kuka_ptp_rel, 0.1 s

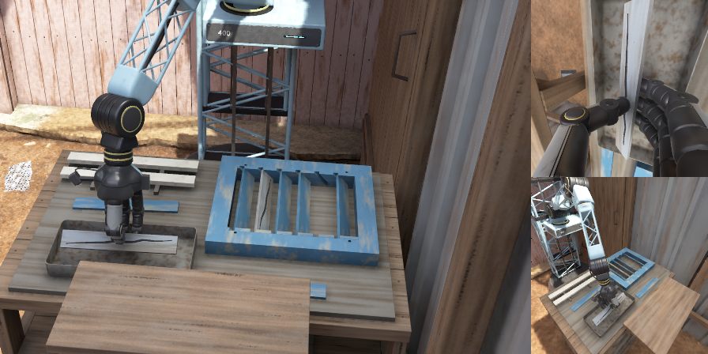R joints 6 57 -17 75 32 35 143, 928 -220 822, 30 0 -95, -95 0 -30, 0, tips 0 4 165, 30 28 180, 0 27 180, -30 27 180. Torso joints 473. Camera 2098 97 1866, -81 -1 -59, -4 100 4

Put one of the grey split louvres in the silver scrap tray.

PTP_REL {A1 0.22, A2 0.68, A3 0.41, A4 -0.22, A5 -0.11, A6 -0.56, A7 0.02}
